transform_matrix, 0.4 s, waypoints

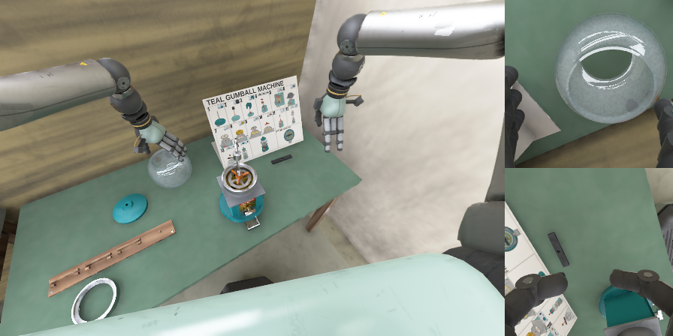R 593 -348 265, 1 0 -100, -100 2 -1, 35, tips 0 -28 129, 23 99 132, 0 26 131, -23 103 129. L 655 235 191, 5 -8 -100, 31 95 -6, 126, tips 0 73 145, 23 -72 147, 0 -72 147, -23 -72 147. Base. Camera 126 -13 726, 59 -10 -80, -17 -99 0
right matrix: -0.020 -1.000 0.006 0.593 -1.000 0.020 0.001 -0.348 -0.001 -0.006 -1.000 0.265; gripper: 0.035; thumb: 0.000 -0.028 0.129; index: 0.023 0.099 0.132; middle: 0.000 0.026 0.131; ring: -0.023 0.103 0.129
left matrix: -0.948 0.314 0.046 0.655 0.310 0.948 -0.077 0.235 -0.068 -0.059 -0.996 0.191; gripper: 0.126; thumb: 0.000 0.073 0.145; index: 0.023 -0.072 0.147; middle: 0.000 -0.072 0.147; ring: -0.023 -0.072 0.147
base: 0.000 0.000 0.000

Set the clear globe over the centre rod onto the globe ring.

right matrix: -0.020 -1.000 0.005 0.593 -1.000 0.020 0.002 -0.348 -0.002 -0.005 -1.000 0.265; gripper: 0.036; index: 0.023 0.103 0.128
left matrix: -0.983 0.183 0.000 0.657 0.183 0.983 -0.018 0.254 -0.004 -0.017 -1.000 0.177; thumb: 0.000 0.074 0.145; index: 0.023 -0.073 0.147; middle: 0.000 -0.073 0.146; ring: -0.023 -0.073 0.147
